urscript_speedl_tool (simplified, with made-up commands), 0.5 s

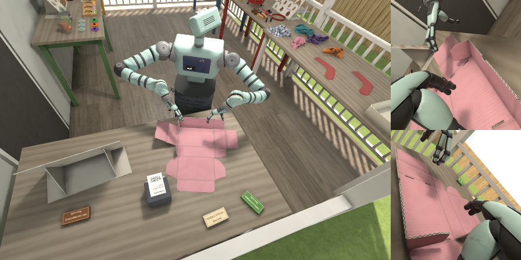R -59 927 817, 13 98 -16, 61 -21 -76, 81, tips 13 -31 89, 18 110 90, 3 110 91. L 195 912 787, 2 100 -9, 98 0 19, 81, tips 13 11 103, 18 -89 104, 3 -90 105. Base. Camera 1839, 6 79 61, 100 -7 0

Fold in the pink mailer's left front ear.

right: speedl(in_tool([0.000, 0.000, 0.000, 0.00, 0.00, 0.00]), a=5)
right: rq_move(0)
right: set_thumb([0.000, 0.000, 0.000])
right: set_index([0.000, 0.000, 0.000])
right: set_middle([0.000, 0.000, 0.000])
left: speedl(in_tool([0.000, 0.000, 0.000, 0.00, 0.00, 0.00]), a=5)
left: rq_move(65)
left: set_thumb([0.000, 0.000, 0.000])
left: set_index([-0.008, 0.000, 0.000])
left: set_middle([0.003, 0.104, -0.085])
set_base([0.000, 0.000, 0.000])
